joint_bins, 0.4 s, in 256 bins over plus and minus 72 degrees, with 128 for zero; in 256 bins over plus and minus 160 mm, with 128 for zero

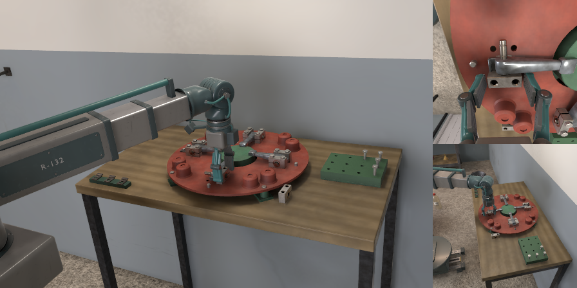R joints 25 92 86 84 0 -92 65, 619 -270 880, 0 0 -100, 100 0 0, 59. Torso joints 597. Camera -374 -805 1468, 80 44 -41, 44 -89 -9

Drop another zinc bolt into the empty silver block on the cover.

128 132 130 130 128 124 125 60 128
